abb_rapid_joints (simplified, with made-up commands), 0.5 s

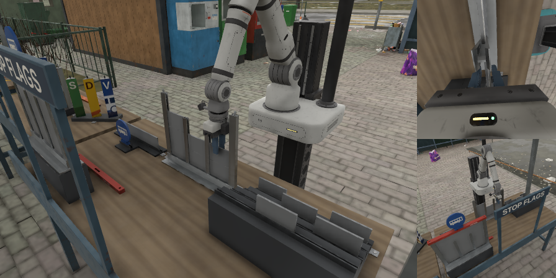R joints 4 28 128 1 24 -93, 465 -28 912, 0 0 -100, -100 2 0, 23. Torso joints 553. Base. Camera 1111 521 1415, -64 -60 -48, -67 74 -3
MoveAbsJ [4.0,28.1,128.0,0.6,23.9,-93.3], v10, fine, tool0;
g_MoveTo 22.7;
Set_torso [553.2];
Set_base [0.0,0.0,0.0];

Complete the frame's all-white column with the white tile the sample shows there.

MoveAbsJ [4.0,25.7,127.9,0.5,26.3,-93.2], v20, fine, tool0;
g_MoveTo 27.9;
Set_base [0.1,0.1,0.0];
